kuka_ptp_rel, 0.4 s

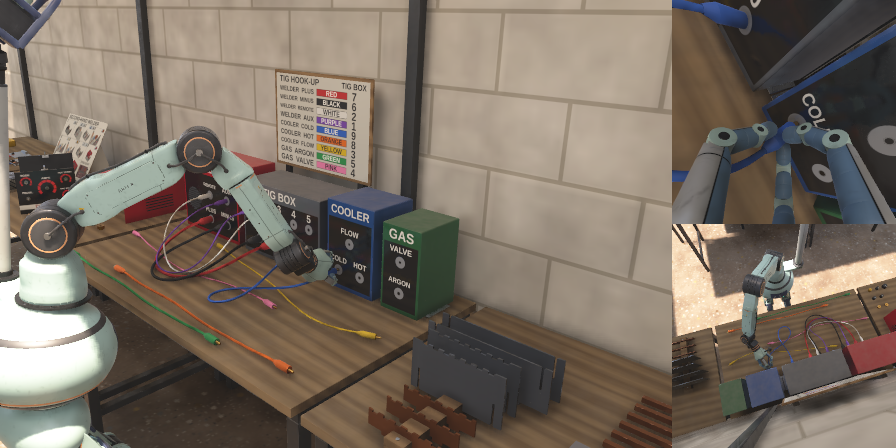R joints 34 51 91 -75 -50 106, 630 -231 69, 81 31 -50, 50 -81 30, 13, tips 0 -17 145, 7 3 140, -16 9 145. Torso joints 276. Base. Camera -529 -1393 782, 68 66 -33, 70 -71 1

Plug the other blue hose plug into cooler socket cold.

PTP_REL {A1 -0.59, A2 0.80, A3 -2.20, A4 -0.64, A5 0.75, A6 1.68}
GRIP(0.0)
SET_thumb({thumb_x 0.0, thumb_y 0.4, thumb_z -1.5})
SET_index({index_x -0.9, index_y -1.4, index_z -1.0})
